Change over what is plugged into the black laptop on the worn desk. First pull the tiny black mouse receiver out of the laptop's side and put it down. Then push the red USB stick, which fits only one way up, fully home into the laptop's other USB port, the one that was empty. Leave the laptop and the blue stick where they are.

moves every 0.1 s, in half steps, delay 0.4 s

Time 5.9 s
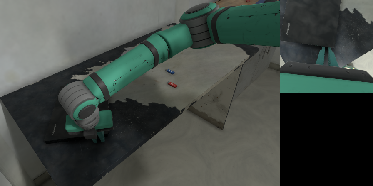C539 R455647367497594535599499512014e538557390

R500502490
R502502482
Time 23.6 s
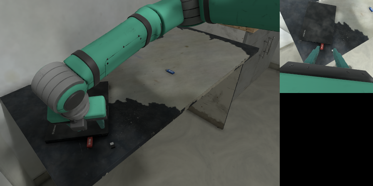C539 R455619357494588547599500512060e529540389

hold
hold
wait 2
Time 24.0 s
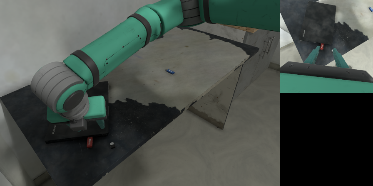C539 R455619357494588547599500512060e529540389

hold
hold
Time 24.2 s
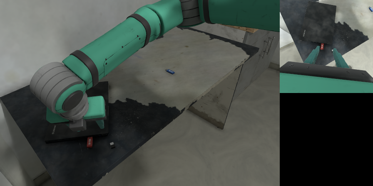C539 R455619357494588547599500512060e528540388

hold
hold
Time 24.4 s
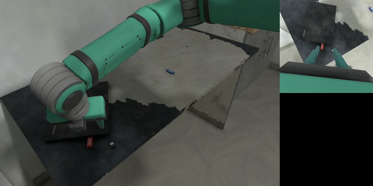C539 R455619357494588547599500512060e528540388

hold
hold
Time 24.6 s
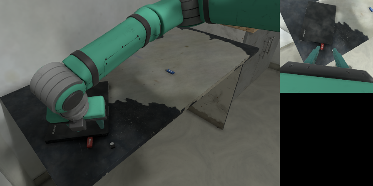C539 R455619357494588547599500512060e528540388

hold
hold
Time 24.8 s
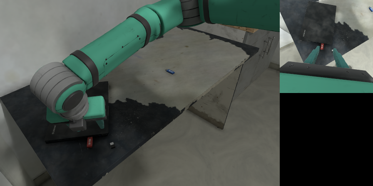C539 R455619357494588547599500512060e528540388

done
